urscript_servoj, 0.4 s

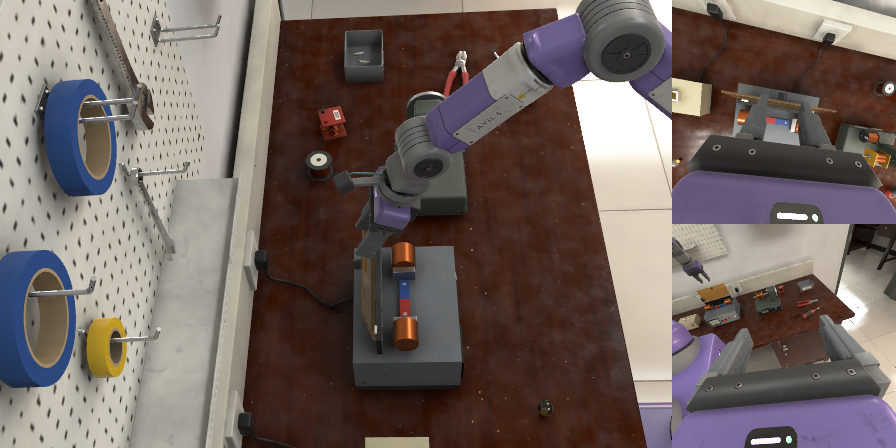R joints -1 11 -17 120 61 68 48, 405 -97 481, 20 92 -33, 98 -20 2, 94. L joints 80 19 -14 94 13 24 169, 21 734 302, 0 41 -91, 100 1 0, 42. Torso joints 373. Camera -809 678 1408, 61 8 -79, 2 -100 -8
servoj([-0.0225, 0.1894, -0.3044, 2.1026, 1.0632, 1.1910, 0.8408]) # right
rq_move(0) # right
servoj([1.3972, 0.3271, -0.2449, 1.6470, 0.2316, 0.4159, 2.9487]) # left
rq_move(140) # left
set_torso([0.373])

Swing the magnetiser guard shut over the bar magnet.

servoj([-0.0241, 0.1890, -0.3033, 2.1035, 1.0639, 1.1885, 0.8415]) # right
servoj([1.4104, 0.3748, -0.2372, 1.6052, 0.2530, 0.4106, 2.9323]) # left
